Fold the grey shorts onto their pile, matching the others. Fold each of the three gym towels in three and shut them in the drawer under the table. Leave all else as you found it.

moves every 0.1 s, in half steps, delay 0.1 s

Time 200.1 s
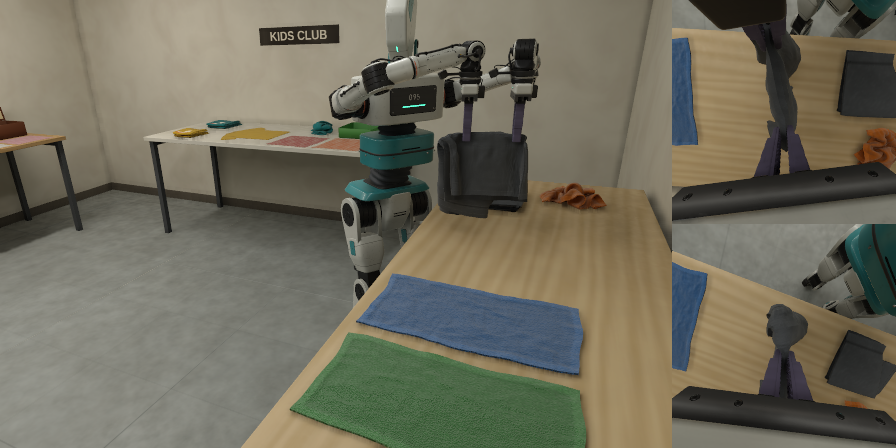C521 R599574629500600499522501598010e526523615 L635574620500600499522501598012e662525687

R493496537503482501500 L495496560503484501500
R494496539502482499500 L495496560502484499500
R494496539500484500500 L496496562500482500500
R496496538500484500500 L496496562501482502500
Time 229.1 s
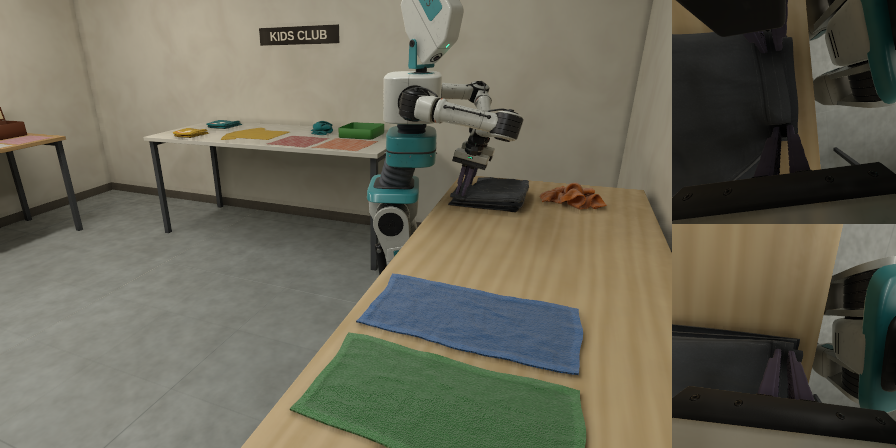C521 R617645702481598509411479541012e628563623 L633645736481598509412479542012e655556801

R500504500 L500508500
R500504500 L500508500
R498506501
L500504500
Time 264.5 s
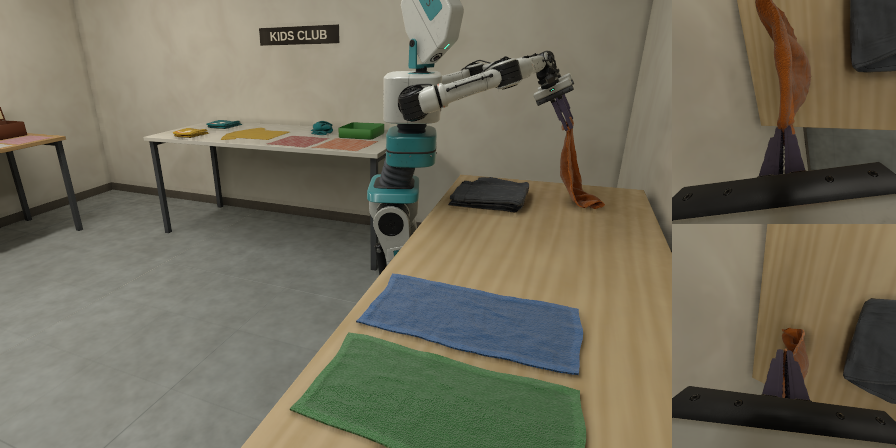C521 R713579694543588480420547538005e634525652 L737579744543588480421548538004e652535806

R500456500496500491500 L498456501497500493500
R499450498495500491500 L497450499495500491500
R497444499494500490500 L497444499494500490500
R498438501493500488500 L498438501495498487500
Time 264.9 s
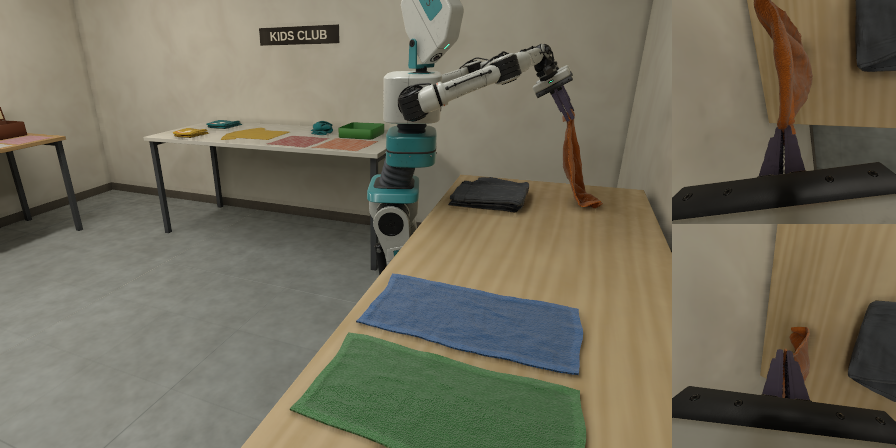C521 R713569694549584477424554536005e633520652 L737569744549584477424554536004e651532809

R497432499495500487500e484462504 L498432501495498487500
R496428500495500487500 L497428499493500488500
R493426498494500485500 L493426498492502486500
R493426498492500486500 L492426501494500485500
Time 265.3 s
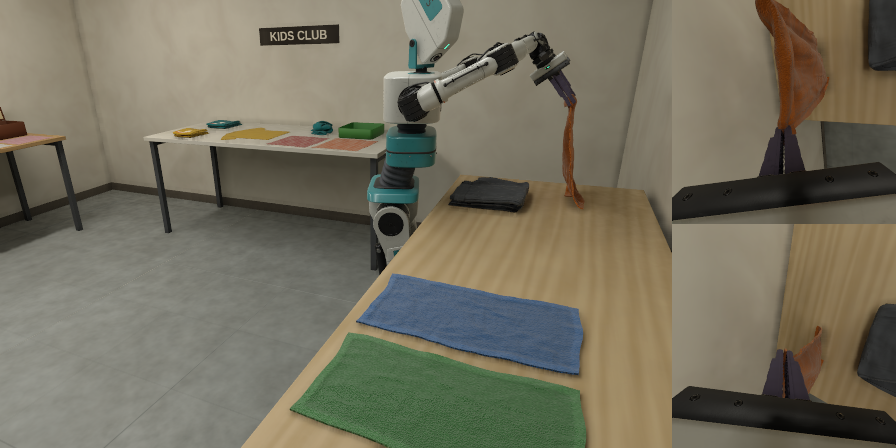C521 R712553694557578473429563533005e629513652 L736553744557578473430563533004e648528812

R490424497492500486500 L492424501494500485500
R490426497492500486500 L491424499492500486500
R490426497494500485500e478464504 L491428499493500488500
R489430498495500487500e476466505 L489430498495500487500
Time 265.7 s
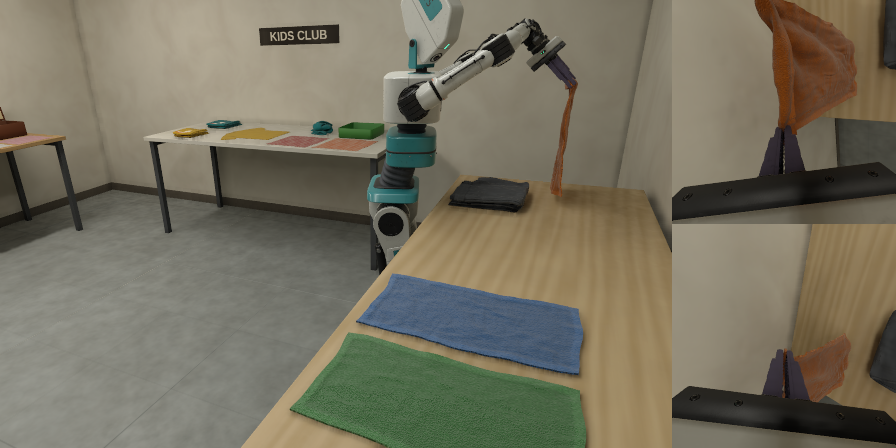C521 R710539693564571470435570530005e626507653 L734539744564571470436570530004e646525814

R484434498495500487500e480470504 L485434499495500487500
R480438497493500488500e478472500 L480438499493500488500
R472442500494500490500 L472442500494500490500
R466450500496500491500 L467450502496500491500
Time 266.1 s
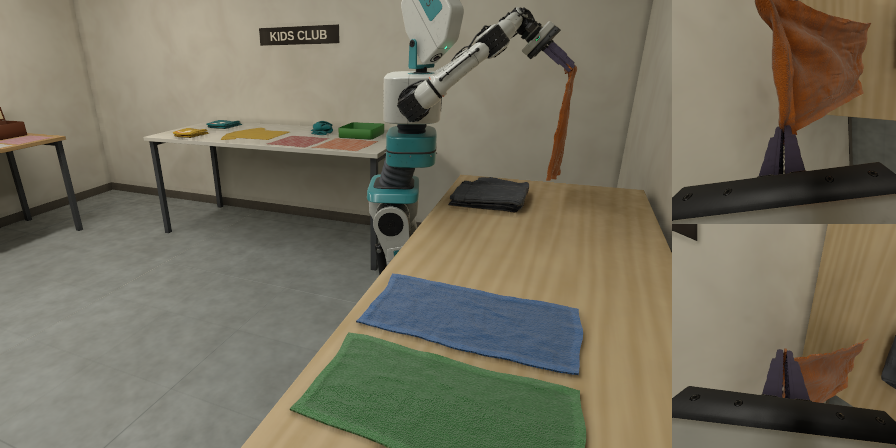C521 R706525693570564467442577527005e621501653 L730525744570564467442577527004e644522815

R465456499497502493500 L466456500496500491500
R467462498497500493500 L467462498497500493500
R470468501498500494500 L472468500498500494500e485486512
R477476501498500494500 L477476501497500497500
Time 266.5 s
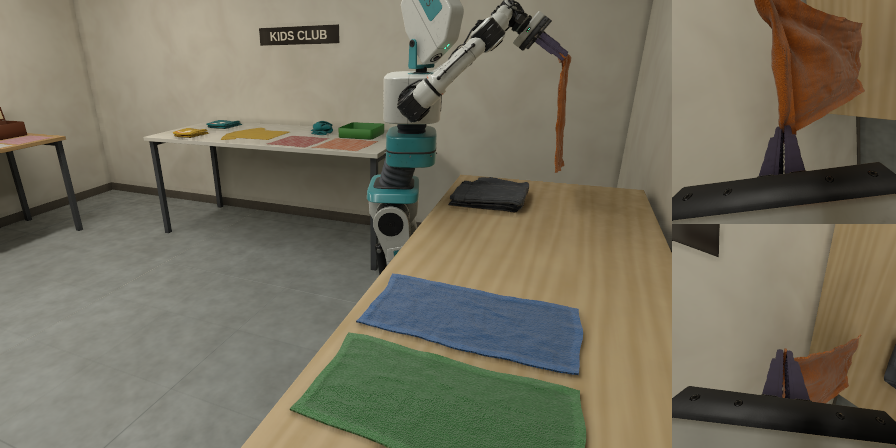C521 R698515693573559466447581525005e616495651 L722515744574558466448581525004e640518819

R487486499 L487486501
R496496500 L496496501
hold
hold
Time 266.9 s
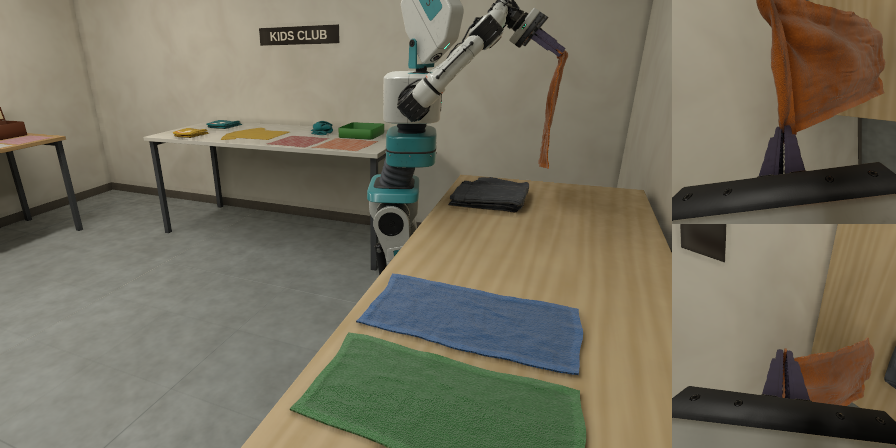C521 R696513693574558465448582525005e615494651 L720513744574558465448582524004e639518820

L500500500
hold
hold
hold
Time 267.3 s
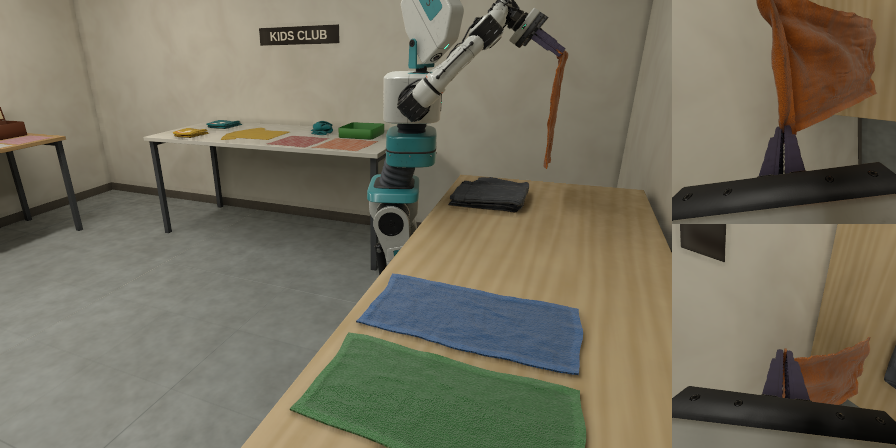C521 R696513693574558465448582525005e615494651 L720513744574558465448582524004e639518820

hold
hold
hold
hold
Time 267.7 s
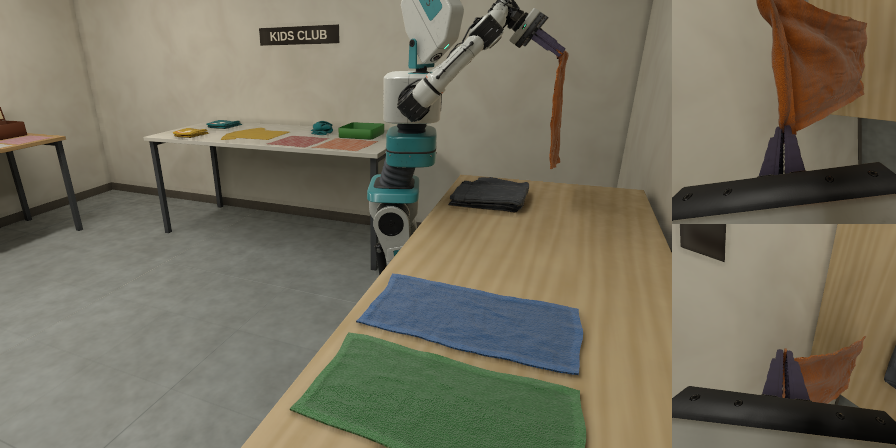C521 R696513693574558465448582525005e615494651 L720513744574558465448582524004e639518820

R495500493500498500500 L492500495500498500500
R490500487501496502500 L481500490500496500500
R486500480501494502500 L475500484503494501500
R483502479501494502500 L470502484501494502500
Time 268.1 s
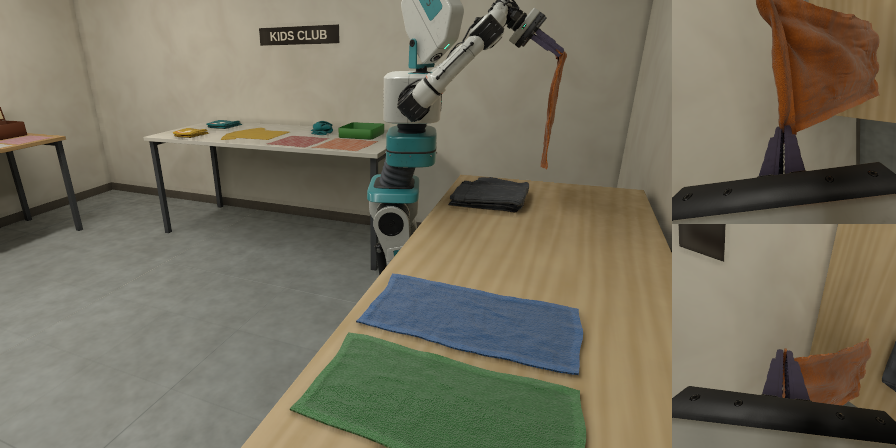C521 R695513691574558468446581523005e614494647 L717513742575558467447581524004e639517819

R481504478501494504500 L467502481501492504500
R480504476500492504500 L465502481501492504500
R478502472500490504500 L462502478501492504500
R476502471501490504500e480502454 L459502477501490504500
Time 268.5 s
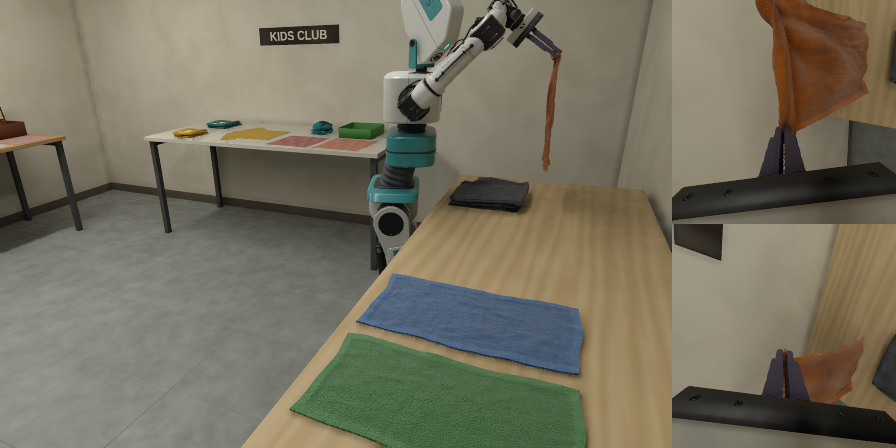C521 R690514685575560472443580520005e612494637 L709514738575560472444580521004e638513817

R476502471502492506500e480502454 L459504477501490504500
R475504469500492506500e483506455 L456502476500490504500
R476504471500490504500 L457502478500490506500
R477504473501490504500 L459504477502490506500
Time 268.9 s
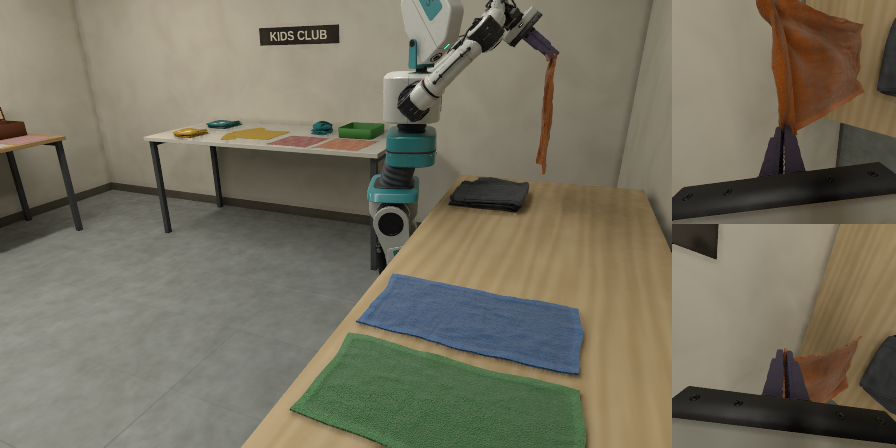C521 R685515679574563478439578517005e608496627 L700514733575563479439578517004e638509812

R477502473502490506500 L462502478501490504500
R479502474500492506500 L464502480501492504500
R481502478500492504500 L465502481501492504500
R483504479501494502500 L468504484500492504500
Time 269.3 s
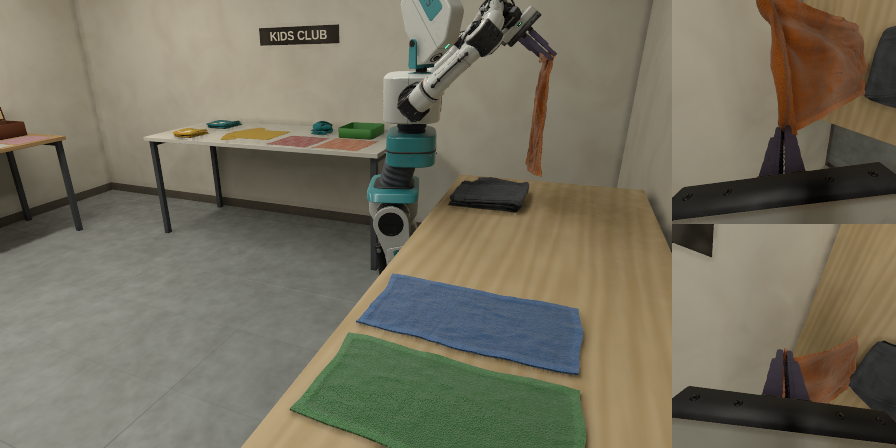C521 R680515673574566484436575513005e605498619 L692515729574565485436576514004e638504807

R484502481501494502500 L473502485500494504500
R488500485500494504500 L480500486501496502500
R493500492 L489500494
hold
